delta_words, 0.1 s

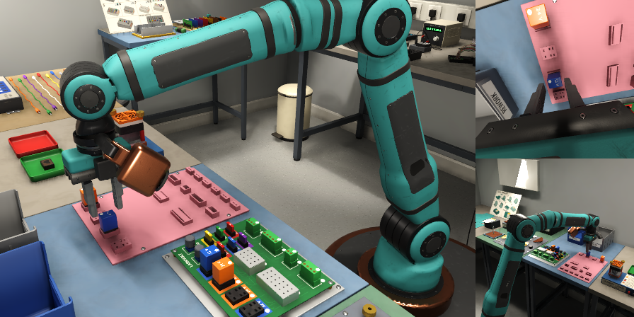R -247 449 699, 0 100 0, 82 0 58, 38. Camera 512, 0 45 89, 100 0 0

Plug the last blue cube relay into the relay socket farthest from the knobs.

R down 2 tipaway 0
